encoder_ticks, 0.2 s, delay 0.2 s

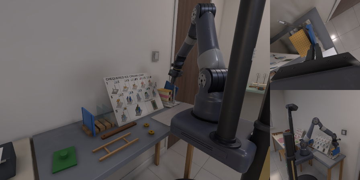R joints 35 34 91 13 43 -36, 479 -246 168, 27 0 -96, -13 -99 -4, 7. Torso joints 526. Base. Camera -186 622 385, 78 -57 -25, -59 -81 0
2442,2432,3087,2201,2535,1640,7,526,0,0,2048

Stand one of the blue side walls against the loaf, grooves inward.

2438,2434,3093,2196,2520,1643,0,526,0,0,2048
